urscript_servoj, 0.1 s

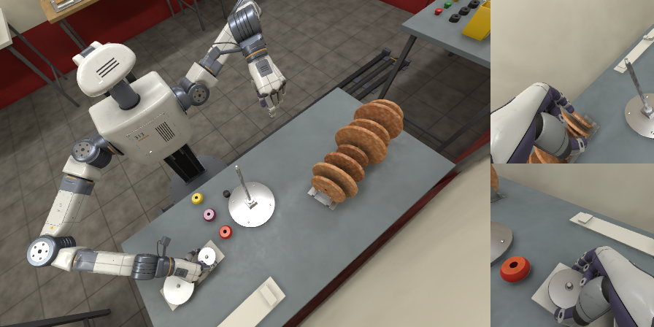R joints 73 53 -87 101 -93 35 -146, 566 -118 748, -18 49 -85, 94 34 0, 45, tips 15 5 125, 15 88 125, 6 43 74, -10 41 66, -21 40 59. L joints 11 116 28 113 114 -70 24, 428 324 1125, 14 -3 -99, -97 20 -14, 28, tips 15 -17 125, 15 -77 125, 7 -44 74, -10 -40 66, -21 -39 59. Torso joints 517. Base. Camera 796 65 1634, -45 17 -87, 59 80 -15
servoj([1.2776, 0.9236, -1.5142, 1.7550, -1.6293, 0.6143, -2.5417]) # right
rq_move(134) # right
set_thumb([0.015, 0.005, 0.125]) # right
set_index([0.015, 0.088, 0.125]) # right
set_middle([0.006, 0.043, 0.074]) # right
set_ring([-0.010, 0.041, 0.066]) # right
set_little([-0.021, 0.040, 0.059]) # right
servoj([0.1865, 2.0252, 0.4940, 1.9808, 1.9953, -1.2193, 0.4193]) # left
rq_move(180) # left
set_thumb([0.015, -0.017, 0.125]) # left
set_index([0.015, -0.077, 0.125]) # left
set_middle([0.007, -0.044, 0.074]) # left
set_ring([-0.010, -0.040, 0.066]) # left
set_little([-0.021, -0.039, 0.059]) # left
set_torso([0.517])
set_base([0.000, 0.000, 0.0000])

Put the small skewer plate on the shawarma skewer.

rq_move(176) # right
set_thumb([0.016, 0.022, 0.124]) # right
set_index([0.016, 0.071, 0.125]) # right
set_middle([0.006, 0.043, 0.072]) # right
set_ring([-0.010, 0.041, 0.063]) # right
set_little([-0.021, 0.040, 0.057]) # right
set_thumb([0.015, -0.016, 0.124]) # left
